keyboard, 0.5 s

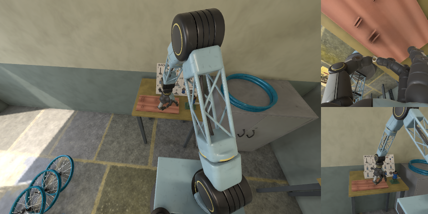R 48 808 612, 0 100 1, 83 0 56, 9, tips 0 -18 158, 30 98 175, 0 15 160, -30 99 174. Camera 867, 0 79 61, 100 0 0

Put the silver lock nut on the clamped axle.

> d38 r104 w9 x9 index 0 -2 1 ring 0 -3 1
